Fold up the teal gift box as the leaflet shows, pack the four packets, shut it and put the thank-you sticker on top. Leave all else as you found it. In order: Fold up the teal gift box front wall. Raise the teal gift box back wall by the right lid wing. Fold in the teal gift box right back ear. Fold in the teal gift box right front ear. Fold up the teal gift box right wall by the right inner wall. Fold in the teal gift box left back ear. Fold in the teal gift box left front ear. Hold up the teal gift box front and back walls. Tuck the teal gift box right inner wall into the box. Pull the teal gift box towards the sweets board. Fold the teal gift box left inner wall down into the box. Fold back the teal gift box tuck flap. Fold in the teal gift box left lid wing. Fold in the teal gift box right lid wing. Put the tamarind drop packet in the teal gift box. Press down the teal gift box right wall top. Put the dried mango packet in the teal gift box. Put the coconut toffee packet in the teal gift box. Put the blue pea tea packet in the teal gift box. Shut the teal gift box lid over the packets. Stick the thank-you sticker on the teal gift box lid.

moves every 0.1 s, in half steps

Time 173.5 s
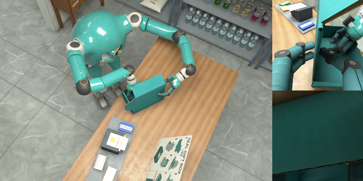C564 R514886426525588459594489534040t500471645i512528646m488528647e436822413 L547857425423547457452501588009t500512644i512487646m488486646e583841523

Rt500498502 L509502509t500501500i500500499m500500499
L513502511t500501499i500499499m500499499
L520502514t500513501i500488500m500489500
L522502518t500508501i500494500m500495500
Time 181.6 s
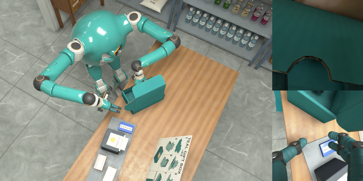C564 R480860396561578511569454444042t500470645i512529647m488529647e376822419 L525887435524588458578509563042t500530645i512471647m488471647e571832504

R520500443549546469500
R530498439554542469500
R544492435553538471500 Lt500504501
R554484429551534474500
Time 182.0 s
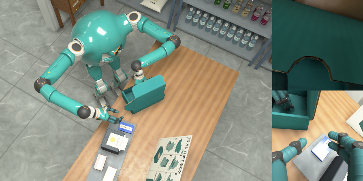C564 R486858383581556515536472411042t500470645i512529647m488529647e377828416 L525887435524588458578509563042t500530646i512470647m488471647e571832504

R563482446538524479500
R564488479519512489500e545528478 Le502512501
R562492506506504496500e538522483
R555500519
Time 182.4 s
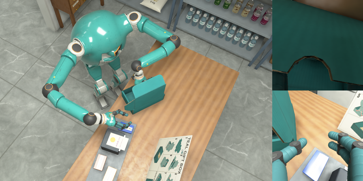C564 R499854377588545515524487404042t500470645i512529647m488529647e387834412 L525887435524588458578509562042t500530645i512471647m488471647e571832504

R533502532
R497502550500496500500
R478502554504492502500
R481502542505490503500 Li500496501
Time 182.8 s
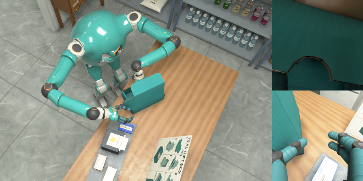C564 R501854387587545518526488404042t500471645i512529647m488529647e385833413 L525887435524588458578509562042t500530645i512471647m488471647e571832504

R492504534507486504500t500499501
R500506536509484504500
R507504539509482504500
R516504539508482506500
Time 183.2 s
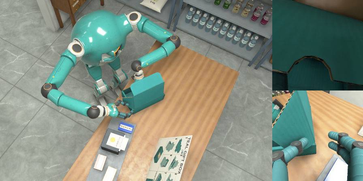C564 R500855395583546530537494407039t500473645i512529647m488529647e385834412 L525887435524588458578509562043t500530645i512471647m488471647e571832504

R525502539509482504500t500496501e530500490
R535502538507484504500t500494501
R537502530505488503500i500499500m500498500
R538504522
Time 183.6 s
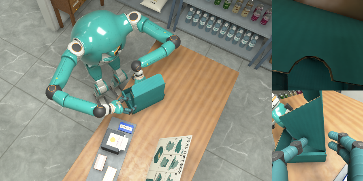C564 R505855404578547542548499412041t500470646i512529647m488529647e393834410 L525887435524588458578509562043t500530645i512471647m488471647e571832504

R536504513t500502500i500498500
R533502510t500508499i500495499m500496499
R524500505t500513497i500492498m500493498
Rt500506499i500496499m500496499
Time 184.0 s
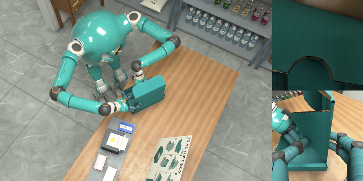C564 R512855407577547543548500412033t500475645i512525646m488526646e397835409 L525887435524588458578509562042t500530645i512471647m488471647e571832504

R505502498t500505499i500495499m500495499
hold
Rt500503500i500497500m500497500
Rt500502500i500498500m500498500
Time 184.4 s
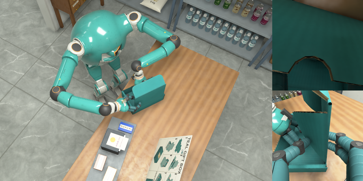C564 R512855407578547542548500412030t500477645i512523646m488524646e398835409 L525887435524588458578509562043t500530645i512471647m488471647e571832504

R504502500t500503499i500497499m500496499
R513502500t500508497i500493498m500493498
R520502501t500509497i500492498m500492498
R521502502t500509497i500492498m500492498
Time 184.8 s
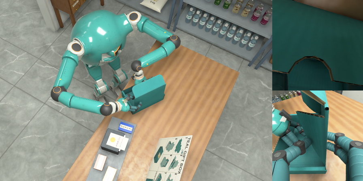C564 R514855407577547542548500412023t500481644i512520645m488521645e399835409 L525887435524588458578509562043t500530645i512471647m488471647e571832504

R519502503t500508498i500493499m500492499 Lt500503502
R517502502t500507498i500493499m500493499
R513502500t500506499i500494499m500493499
R513502500t500505499i500494499m500493499
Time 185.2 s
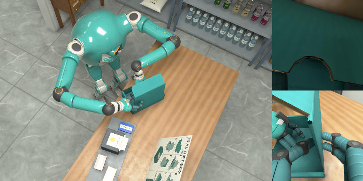C564 R517855407578547542548500412010t500488642i512514644m488515644e402835408 L525887435524588458578509563042t500530646i512471647m488471647e571832504

R512502499i500495499m500494499 Lt500503501
R510502498t500504500i500495500m500494499
R510502498
R512502499t500505499i500496499m500495499
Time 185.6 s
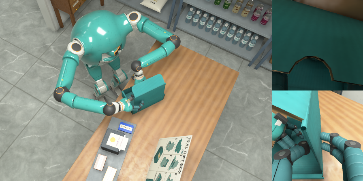C564 R518855407578547542548500412006t500489642i512511644m488512644e403836408 L525887435524588458577509563042t500530646i512471647m488471647e571832504

R512502499t500506499i500495499m500494499
Rt500506498
Ri500494498m500493498
Rt500506498i500493498m500492498 Li500496501
Lt500502501
hold
Rt500504499i500496499m500495499
R503504504t500501500i500499500m500499500
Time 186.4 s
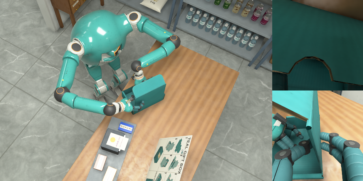C564 R518855406578547542548500412005t500489643i512511645m488512645e404836408 L525887435524588458577509563043t500531646i512471647m488471647e571832504

R498504504t500499500i500501500m500501500
R496504503t500498500i500502500m500502500 Lt500501501
R493502501t500500499i500500499m500499499e490492502 Li500497502
R488502496t500500499i500500499m500500499
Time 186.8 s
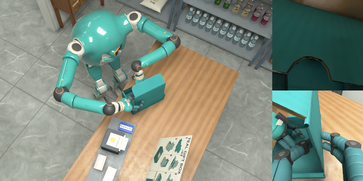C564 R517855407578547542548500412011t500487644i512514646m488515646e402835408 L525887435524588458577509563043t500530645i512470647m488471647e571832504

R483502494t500495500i500505499m500504499 Li500498501
R477502493t500484501i500514500m500513499
R471502490t500489502i500509501m500508500
R471502487t500482501i500515501m500514500
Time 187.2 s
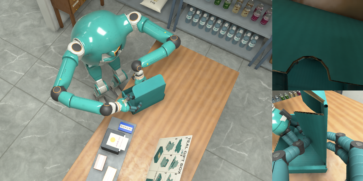C564 R513855406577547542548500412029t500477644i512523646m488524646e398835409 L525887435523588458577509563042t500530646i512470647m488471647e571832504

R471502486i500507501m500507501
R471502481t500489500i500505500
R472502479t500500501m500500501 Li500498501
R471502478500502500500t500504500m500499500
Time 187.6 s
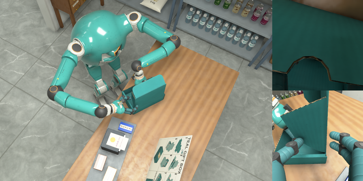C564 R506855403578547542548500412052t500463645i512532646m488532647e393835410 L525887435524588458577509563043t500530646i512470647m488471647e571832504

R464498478498504499500t500505500
R444490478e460484513 Li500499501
R437486482
R462492490
